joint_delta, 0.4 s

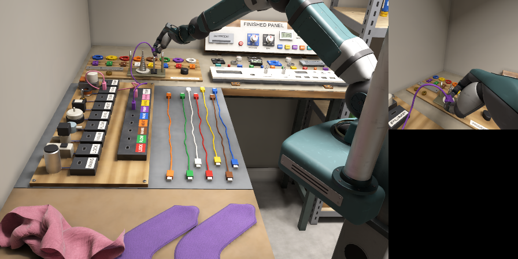R joints -10 50 73 -5 40, 840 176 156, 41 47 -78, 90 -36 25, 5, tips 15 32 124, 16 59 125, 6 45 63. Torso joints 626. Base. Camera -404 806 608, 72 -48 -49, -53 -85 6

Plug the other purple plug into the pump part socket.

R455579420468738495t502514495i502486495m500500500 B500500500
